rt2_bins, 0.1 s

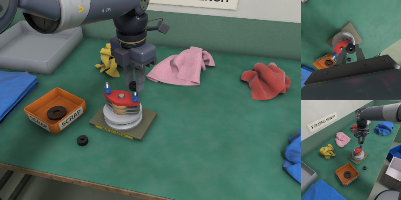R 564 -125 148, 0 -1 -100, -46 -89 1, 28. Camera 37 -313 559, 74 21 -64, 27 -96 0

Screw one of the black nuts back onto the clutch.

0 128 128 124 128 128 128 255
